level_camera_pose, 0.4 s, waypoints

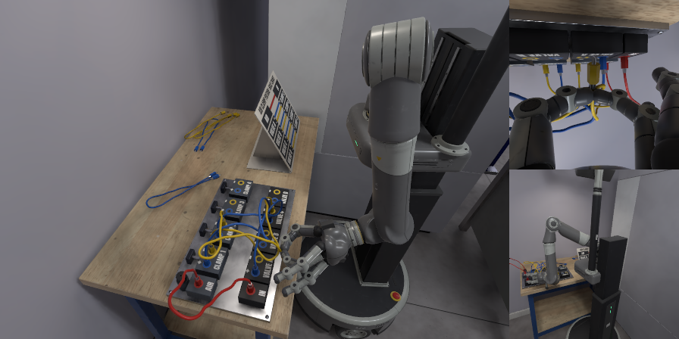R 60 640 402, -93 35 -5, 1 -11 -99, 0, tips 0 -13 160, 30 92 177, 0 7 162, -30 92 177. Base. Camera 747, -1 65 76, 100 2 0
R515660351407535495501489401000t500500500i500500500m500500500r500500500 B500500500

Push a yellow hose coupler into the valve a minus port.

R503659354407536495501489401000t500511492i500502500m500484490r500502500
